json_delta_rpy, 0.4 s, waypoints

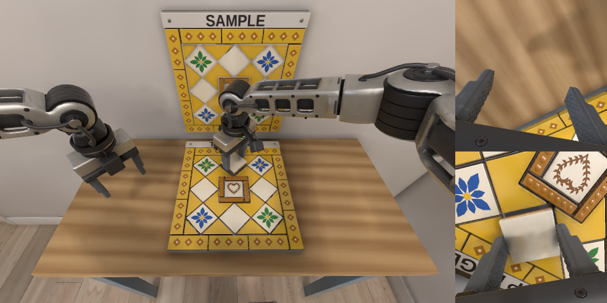R 481 -29 52, 0 0 -100, -70 71 0, 54. L 384 241 101, 0 0 -100, 70 -72 0, 80. Base. Head -1 49. Camera 118 -1 504, 66 -1 -75, -2 -100 0

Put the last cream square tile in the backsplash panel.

{"right": {"position": {"x": 1.1, "y": 1.6, "z": -4.1}, "rotation": {"roll": 0.5, "pitch": 0.0, "yaw": -0.3}, "grip": 0.40}, "left": {"position": {"x": 1.1, "y": 3.9, "z": 0.9}, "rotation": {"roll": 0.2, "pitch": 0.0, "yaw": 0.1}}, "base": {"forward": -0.1, "left": 0.0, "turn_left": 0.0}, "head": {"pan": 0.0, "tilt": -0.1}}
